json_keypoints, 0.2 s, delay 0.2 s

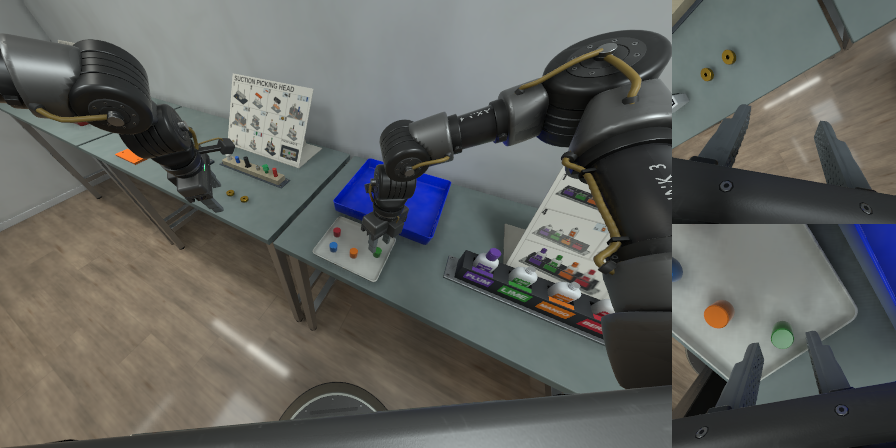R 495 -151 56, 0 0 -100, 52 -85 0, 42. L 576 261 183, 34 0 -94, -92 -20 -34, 62. Base. Camera 129 -6 546, 67 -5 -74, -7 -100 0
{"right": {"points": [495.1, -150.7, 175.7, 478.8, -124.8, 55.6, 511.2, -177.3, 55.8]}, "left": {"points": [534.6, 260.5, 295.2, 538.4, 252.4, 168.7, 613.6, 269.1, 196.4]}, "base": [0.0, 0.0, 0.000]}

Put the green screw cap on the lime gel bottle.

{"right": {"points": [494.2, -149.8, 170.9, 479.4, -126.1, 50.8, 509.4, -174.2, 51.0]}, "left": {"points": [534.4, 260.5, 295.4, 538.2, 252.4, 168.9, 613.4, 269.1, 196.6]}}
